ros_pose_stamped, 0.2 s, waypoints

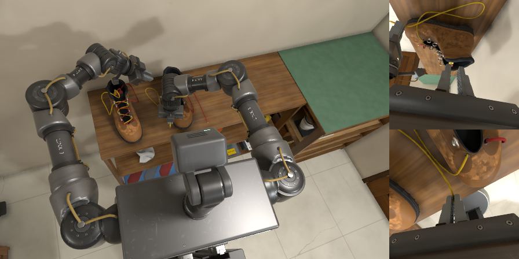R 516 -40 96, 0 0 -100, -23 -97 0, 4. L 675 26 252, 15 -62 -77, 99 7 14, 14. Base. Camera -26 91 1196, 39 -19 -90, -24 -97 10
right_pose: {position: {x: 0.5162, y: -0.0397, z: 0.0963}, orientation: {x: -0.993, y: 0.117, z: 0.000, w: 0.001}}
right_gripper: {position: 0.0040}
left_pose: {position: {x: 0.6746, y: 0.0260, z: 0.2517}, orientation: {x: 0.659, y: 0.673, z: -0.177, w: 0.287}}
left_gripper: {position: 0.0145}
base: {forward: 0.0000, left: 0.0000, turn_left: 0.000}

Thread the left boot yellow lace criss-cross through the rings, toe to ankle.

right_pose: {position: {x: 0.5206, y: -0.0606, z: 0.1051}, orientation: {x: -0.980, y: 0.199, z: 0.004, w: 0.001}}
right_gripper: {position: 0.0005}
left_pose: {position: {x: 0.6748, y: 0.0257, z: 0.2516}, orientation: {x: 0.659, y: 0.673, z: -0.176, w: 0.287}}
